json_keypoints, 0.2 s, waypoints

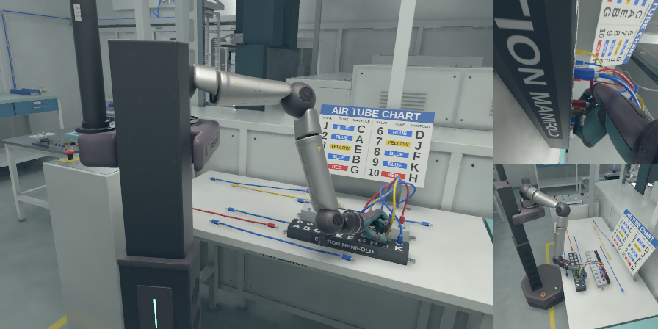R 150 -622 47, -13 -85 -51, 92 -29 26, 0, tips 10 38 105, 18 57 108, 6 46 62, -10 43 56, -22 42 51. Base. Camera -822 -265 554, 95 8 -29, 9 -100 2
{"arm": {"points": [165.1, -520.2, 107.9, 140.7, -619.5, 44.2, 159.1, -625.3, 49.4], "thumb": [10.1, 37.7, 104.8], "index": [18.4, 56.8, 108.1], "middle": [6.5, 45.5, 62.4], "ring": [-9.9, 43.4, 55.9], "little": [-21.7, 41.7, 51.0]}, "base": [0.0, 0.0, 0.000]}

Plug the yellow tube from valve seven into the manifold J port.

{"arm": {"points": [164.9, -519.4, 99.6, 139.8, -616.4, 32.8, 158.2, -622.5, 37.6], "thumb": [21.2, 60.0, 89.7], "index": [24.3, 33.3, 90.5], "ring": [-10.2, 43.9, 55.0], "little": [-21.7, 42.1, 50.5]}}
